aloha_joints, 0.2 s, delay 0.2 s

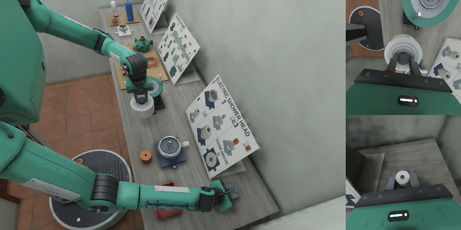R joints 26 11 8 48 46 -26 132, 775 -400 25, 82 8 -56, 11 -99 1, 31. L joints 40 24 -61 113 -131 108 156, 456 63 222, 0 -1 -100, 100 -8 0, 33. Torso joints 844. Base. Camera 423 -547 915, 18 57 -81, 96 -26 3
[0.703, 0.411, -1.058, 1.977, -2.287, 1.892, 2.724, 0.30, 0.450, 0.198, 0.133, 0.831, 0.810, -0.451, 2.299, 0.28, 0.844, 0.000, 0.000, 0.000]

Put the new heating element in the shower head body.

[0.703, 0.412, -1.058, 1.979, -2.287, 1.893, 2.726, 0.00, 0.315, 0.193, 0.156, 1.124, 0.721, -0.605, 2.410, 0.01, 0.844, 0.000, 0.000, 0.000]
